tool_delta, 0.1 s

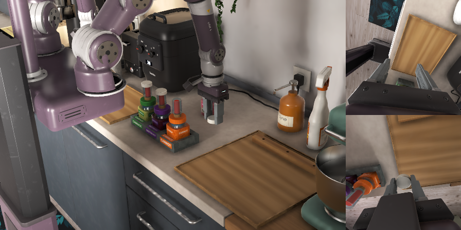R 97 760 1452, 1 100 0, 61 -1 -79, 39. L -337 735 1848, -1 100 -1, 70 1 71, 69. Base. Camera 914, -2 46 89, 100 5 0

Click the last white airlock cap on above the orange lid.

R491450473501499486494 L500500500500500500500 B500500500
